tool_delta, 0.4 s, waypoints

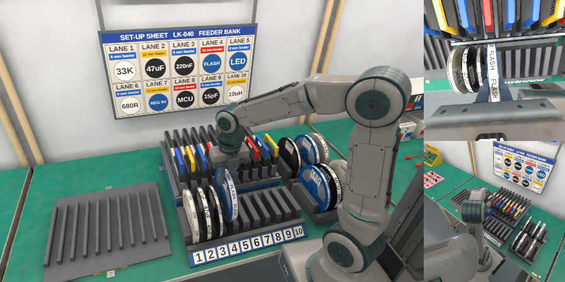R 64 625 675, 0 100 1, 96 0 30, 21. Base. Camera 827, 2 58 81, 100 -3 0

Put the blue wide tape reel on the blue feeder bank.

R499500558500500500479 B500500500
